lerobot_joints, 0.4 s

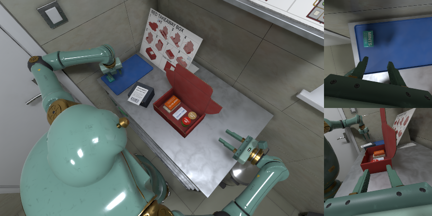R joints 40 37 -10 81 153 -113 143, 509 -229 982, -2 98 -21, 100 2 1, 45. L joints 121 90 -114 124 111 -112 140, 381 465 955, 9 24 -97, 94 -35 0, 52. Torso joints 289. Base. Camera 181 -191 1670, 29 35 -89, 72 -70 -4
{"right_j1.pos": 39.5, "right_j2.pos": 36.9, "right_j3.pos": -9.6, "right_j4.pos": 80.9, "right_j5.pos": 153.4, "right_j6.pos": -113.0, "right_j7.pos": 143.4, "right_grip.pos": 41, "left_j1.pos": 121.3, "left_j2.pos": 89.8, "left_j3.pos": -114.4, "left_j4.pos": 123.9, "left_j5.pos": 111.0, "left_j6.pos": -111.7, "left_j7.pos": 140.1, "left_grip.pos": 47, "t1.pos": 289.3, "forward.pos": 0.0, "left.pos": 0.0, "turn_left.pos": 0.0}

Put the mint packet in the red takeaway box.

{"right_j1.pos": 39.6, "right_j2.pos": 36.9, "right_j3.pos": -9.6, "right_j4.pos": 80.8, "right_j5.pos": 153.5, "right_j6.pos": -113.0, "right_j7.pos": 143.3, "right_grip.pos": 41, "left_j1.pos": 119.4, "left_j2.pos": 96.0, "left_j3.pos": -111.6, "left_j4.pos": 115.4, "left_j5.pos": 110.6, "left_j6.pos": -114.2, "left_j7.pos": 141.2, "left_grip.pos": 47, "t1.pos": 289.3, "forward.pos": 0.1, "left.pos": 0.2, "turn_left.pos": 0.0}
